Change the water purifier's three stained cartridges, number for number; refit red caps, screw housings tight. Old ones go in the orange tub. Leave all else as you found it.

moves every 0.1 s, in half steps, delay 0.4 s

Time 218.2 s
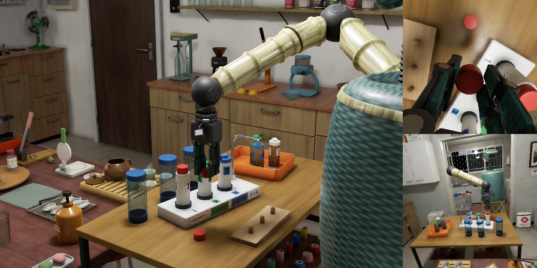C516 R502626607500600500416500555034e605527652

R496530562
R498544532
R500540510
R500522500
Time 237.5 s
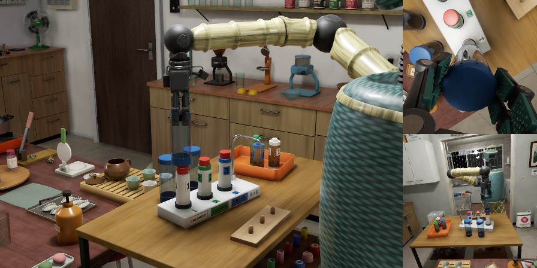C516 R483592620500600500500500400060e599536654

R500568498
R500586498
R500590500
R500584500
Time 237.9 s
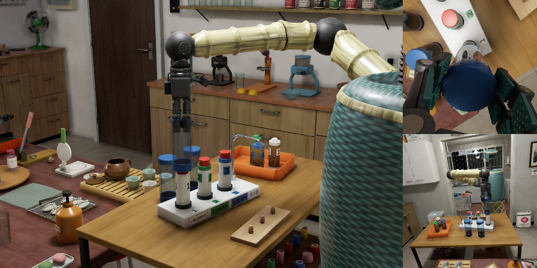C516 R484599620500600500500500400060e599538655

R500558498
R500536498
R500518498
R500512498
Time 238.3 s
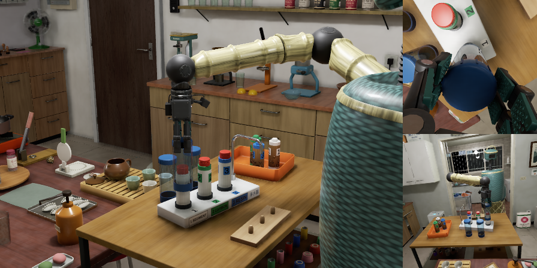C516 R484614620500600500500500400060e598546657

R502506500
hold
hold
R502506500500544498500
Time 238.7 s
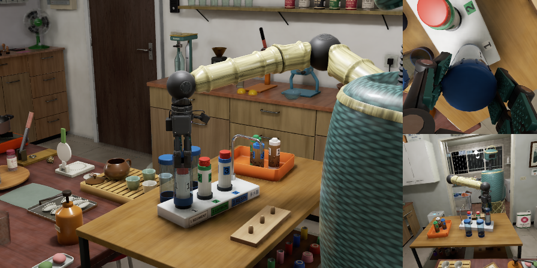C516 R484626620499600500500500400060e597551658

R500506500500588498500
R500506502500604498500
R500506502500606498500
R502506502500608498500
R502506502500606498500
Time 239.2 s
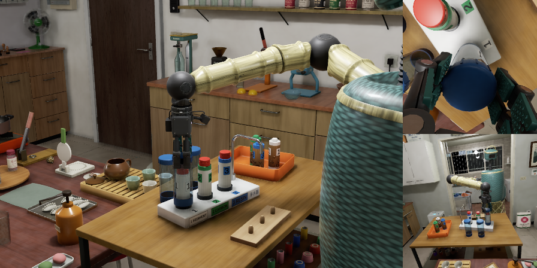C516 R484626620499600500487500401060e597550658

R502506502500604498500
R501506504500606498500
R503506505500606498500
R503506505500604498500
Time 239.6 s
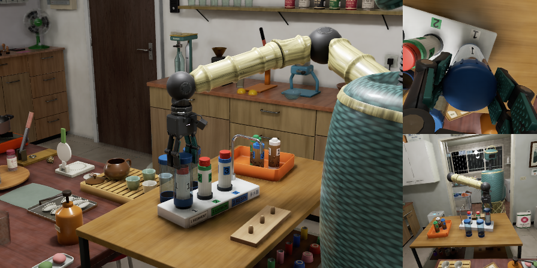C516 R483626620499600500421500439060e596544656

R503506505500606498500
R503506505500606498500
R505506505501606496500
R506506503501606496500
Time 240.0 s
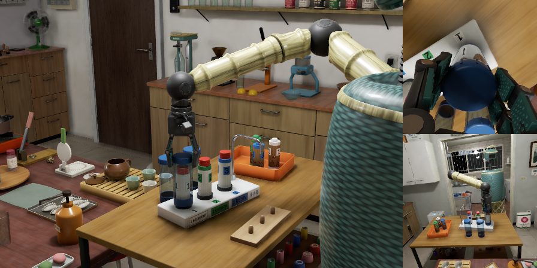C516 R483626620499600500401499513060e595538653

R506506503501604496500
R506506503500604498500
R506506503500606498500
R506506503500604498500
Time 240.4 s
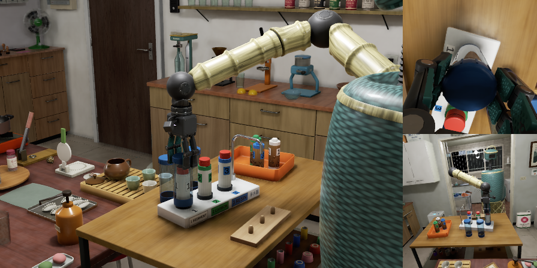C516 R483626620499600500440499580060e594531649

R506506503500606498500
R506506503500606498500
R506506503500604498500
R506506503498604498500
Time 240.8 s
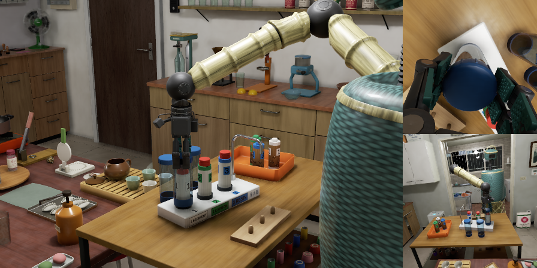C516 R483627620499600500514500599060e592522644

R506504503500606498500e477454451
R506504503500606498500
R506504503500604498500
R506504503500604498500e470456435
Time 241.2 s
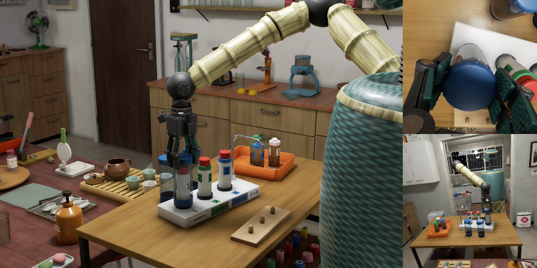C516 R483627620499600500580501560060e589513636

R506504503501604496500
R506504503503602496500
R506504503503570496500
R505504505501530496500
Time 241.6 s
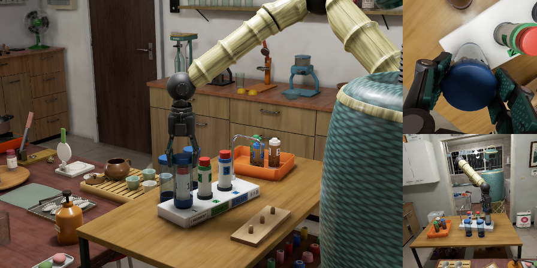C516 R483627620499600499599501485060e585504626

hold
hold
R500500502500500500500
hold
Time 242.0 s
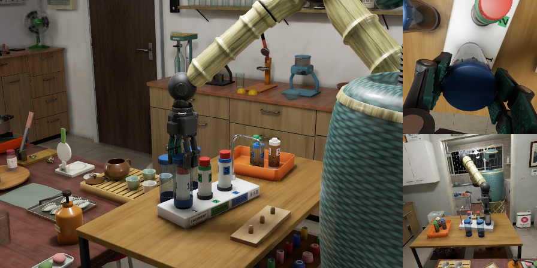C516 R483627620498600500568501427060e580496614

hold
R502500502
R500500500
hold
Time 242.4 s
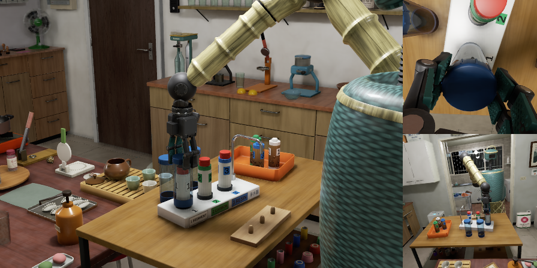C516 R483627620498600500566501425060e579496613

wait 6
R500500500500500500511
hold
hold
hold
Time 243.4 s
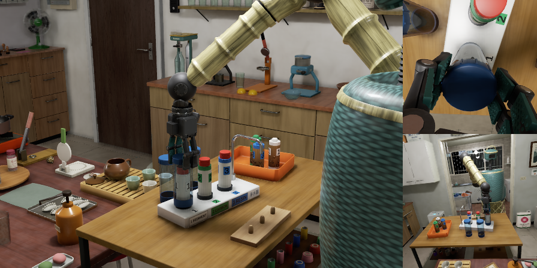C516 R483627620498600500566501425060e579496613

R500500498500498500500
R502502500501470496500e514526542
R504504503501428496500
R503504507500404500500
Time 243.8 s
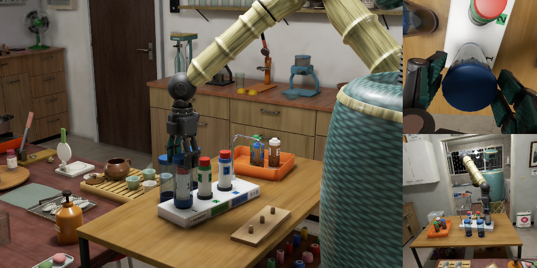C516 R483627620498600500566501425071e579496613

R502502502500398500500
R500500498500396500500
R498500498500394500500
R500502500498394500500
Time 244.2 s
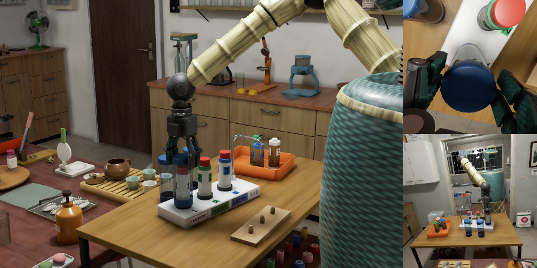C516 R484628620500600500588500453071e582501621

R500502500498396500500
R500500498500396500500
R500498498500394500500
R500500498498392500500
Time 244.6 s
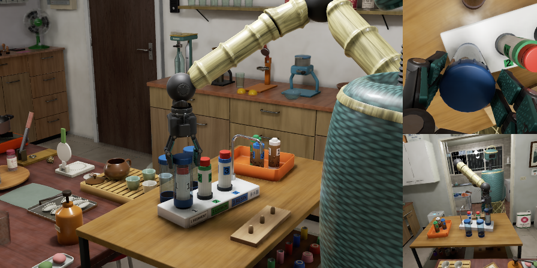C516 R484627620500600500595500531071e588511633

R500500500498392502500
R498500500498394502500
R498500498500396500500
R498500498500394500500e504534519
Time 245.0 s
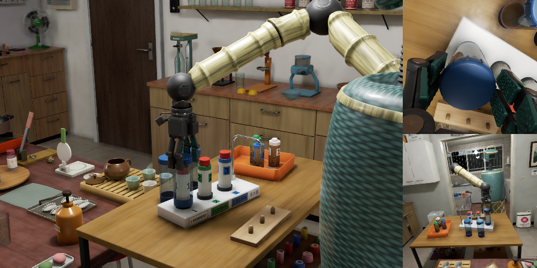C516 R484627620500600500544499590071e591521643

R500500498500394500500
R502500500500394500500
R500500498498394500500
R498500500498394500500
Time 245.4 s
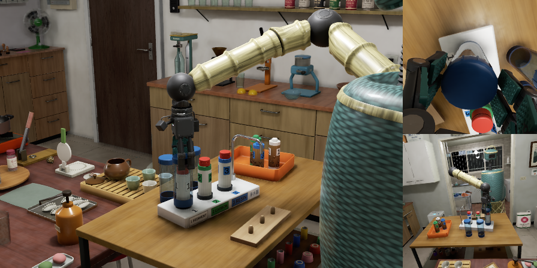C516 R484627620500600500475500597071e594531649

R498500500500394500500
R500500500500394500500
R500500498500398500500
R500500498498400500500
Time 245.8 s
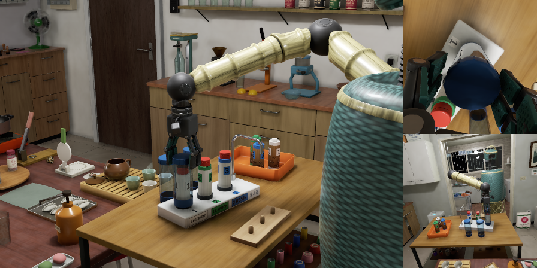C516 R484627620500600500409500541071e595538653

R500500498498398500500
R500500500500398502500
R500498500500400502500
R500500500500400500500
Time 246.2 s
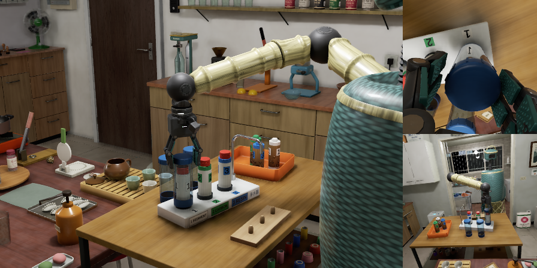C516 R484627620500600500407500463071e596545656

R498500498500398500500
R498500498500412500500
R500498500500450500500
hold
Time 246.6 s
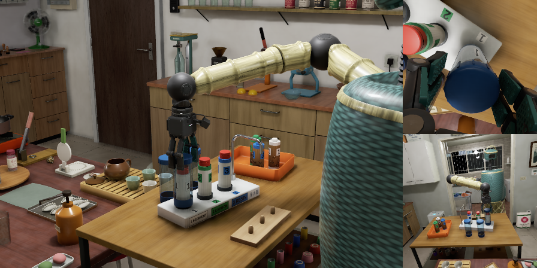C516 R484627621500600500459500409071e597550658

hold
R498500498500500500460
R498500498500500500460
R500500500500502500460
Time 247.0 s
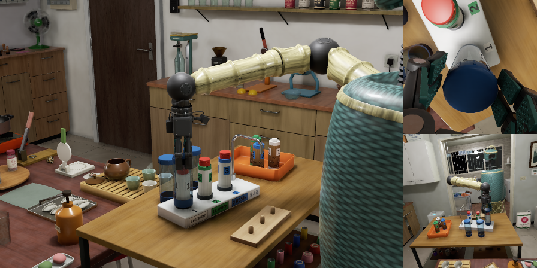C516 R484627620500600500509500400071e597554659

R500500500500502500490
R500500500500512500490
R500500500500550500490
R500502500500586500500
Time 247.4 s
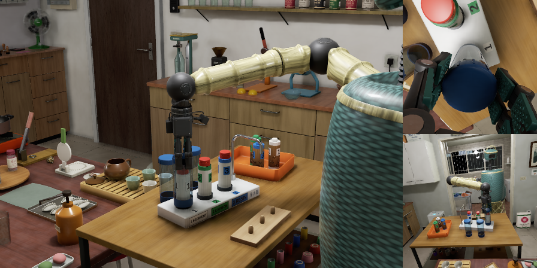C516 R484627620500600500509500400060e597554659

R500502502502600498500
R500502502502604498500
R500502502502604498500
R501502504502604498500
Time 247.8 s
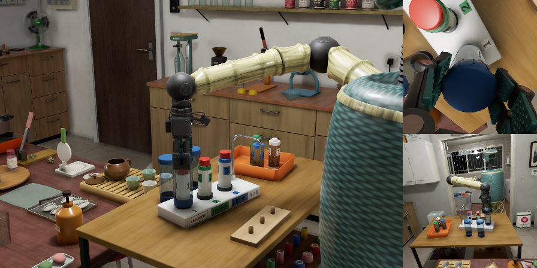C516 R484627620500600500483500401060e597553659

R501502504502604498500
R501502504502604498500
R501502504502604498500
R503502505501604496500
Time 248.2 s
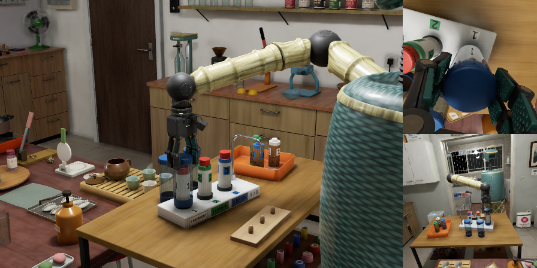C516 R484627620499600499420499441060e596548657

R503502505501604496500e494474487
R503502505501604496500
R505502505501604496500
R505502505501608496500
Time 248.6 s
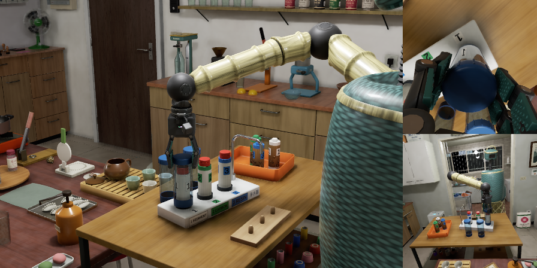C516 R483627619499600499401499514060e596541655

R505502505501608496500
R506502503499608496500
R506502503499610496500
R507500503499608496500
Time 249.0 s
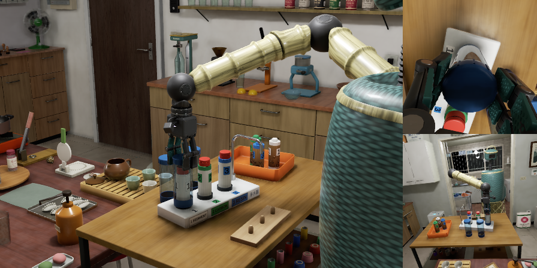C516 R483627620498600500432499573060e595535652

R508500502498610498500
R506500501500608498500
R506500501500608498500
R506500499500608498500
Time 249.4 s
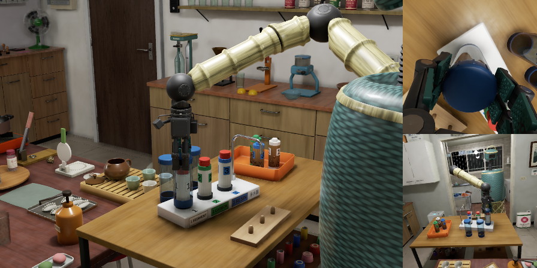C516 R483627620499600500517500599060e593527647

R506500499500608498500
R504500499500606498500
R504500499500608498500
R504500499500610498500e473450440
